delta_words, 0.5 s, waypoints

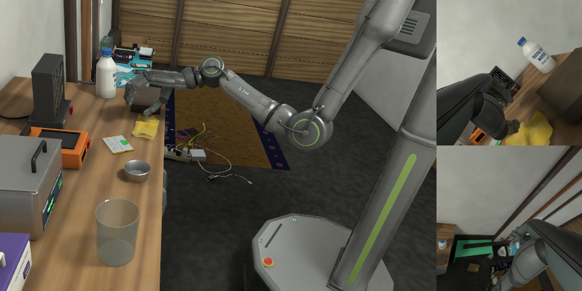R 52 -360 1466, 0 100 0, -87 0 50, 114, tips 18 -13 147, 25 124 148, 5 125 149, -15 125 145, -33 123 122. L -156 503 1045, -48 86 -20, 88 47 -8, 40, tips 18 -27 148, 25 -85 149, 5 -85 149, -15 -85 145, -33 -88 130. Camera 1365, 8 50 86, 99 -17 0

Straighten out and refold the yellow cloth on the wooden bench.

R right 0t500500500 L right 2 near 1 tipnear 1 cw 6 tipright 3 open 14t500509500i500492500m500491500r500491500l500493500
